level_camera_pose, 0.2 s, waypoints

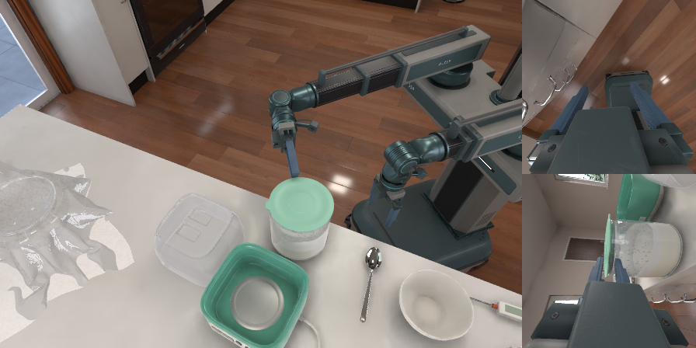R 56 696 552, 13 9 -99, 0 100 9, 21. L 315 914 580, 0 100 0, -32 0 95, 80. Camera 1763, -3 78 62, 100 4 0
R514674388513509401500600509021 L579728395500600500468500595080

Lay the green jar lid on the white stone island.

R514674388513509401500600509000
